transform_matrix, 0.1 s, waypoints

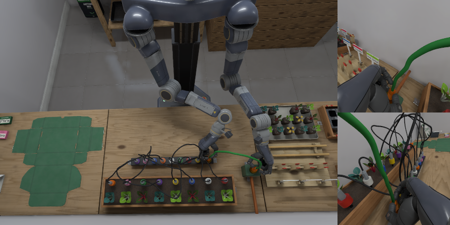R 570 91 69, 69 16 -71, 23 -97 1, 1, tips 20 34 106, 20 57 107, 6 43 68, -10 40 60, -21 40 55. L 634 295 120, 55 -44 -71, -63 -78 0, 14, tips 17 -26 106, 17 -67 108, 6 -43 74, -10 -41 64, -22 -39 58. Base. Camera 734 -60 1143, -37 -4 -93, 2 100 -5
right matrix: 0.688 0.234 0.687 0.570 0.170 -0.972 0.161 0.091 0.705 0.006 -0.709 0.069; gripper: 0.001; thumb: 0.020 0.034 0.106; index: 0.020 0.057 0.107; middle: 0.006 0.043 0.068; ring: -0.010 0.040 0.060; little: -0.021 0.040 0.055
left matrix: 0.550 -0.626 0.553 0.634 -0.442 -0.779 -0.444 0.295 0.709 0.000 -0.705 0.120; gripper: 0.014; thumb: 0.017 -0.026 0.106; index: 0.017 -0.067 0.108; middle: 0.006 -0.043 0.074; ring: -0.010 -0.041 0.064; little: -0.022 -0.039 0.058
base: 0.000 0.000 0.000

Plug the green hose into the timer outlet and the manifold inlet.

right matrix: 0.689 0.234 0.686 0.570 0.174 -0.972 0.157 0.090 0.703 0.011 -0.711 0.065; gripper: 0.000; thumb: 0.018 0.036 0.105; index: 0.019 0.054 0.107; middle: 0.006 0.044 0.065; ring: -0.010 0.041 0.057; little: -0.021 0.040 0.053
left matrix: 0.550 -0.626 0.552 0.635 -0.442 -0.779 -0.444 0.295 0.709 0.000 -0.706 0.119; thumb: 0.018 -0.026 0.106; ring: -0.010 -0.040 0.066; little: -0.021 -0.040 0.059
